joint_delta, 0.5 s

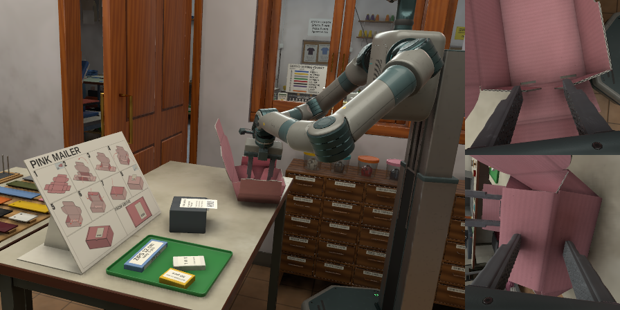R joints 29 49 -52 95 113 -54 10, 514 -149 87, 0 87 -50, 1 -50 -87, 63. L joints 52 39 -74 112 65 -72 -23, 518 95 90, 4 -34 -94, -100 0 -5, 60. Torso joints 813. Base. Camera 565 1509 535, 4 -97 -24, -100 -5 6

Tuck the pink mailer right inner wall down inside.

R504488492501485508514499 L494487495459533500475465 B500500500
